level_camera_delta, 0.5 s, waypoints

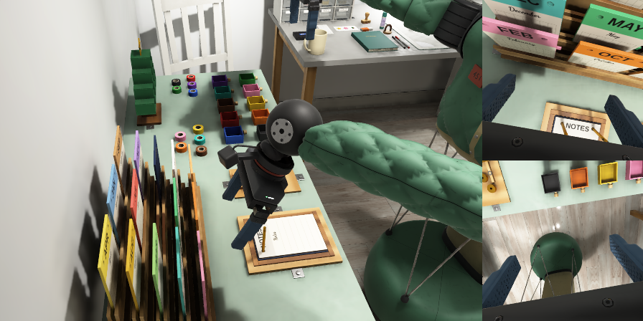R 159 370 1024, 0 100 0, -24 0 97, 110. L -8 532 504, -45 89 -7, -16 0 99, 110. Camera 684, 1 62 78, 100 -1 0

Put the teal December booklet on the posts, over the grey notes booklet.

R500500500 L442466421488500571500
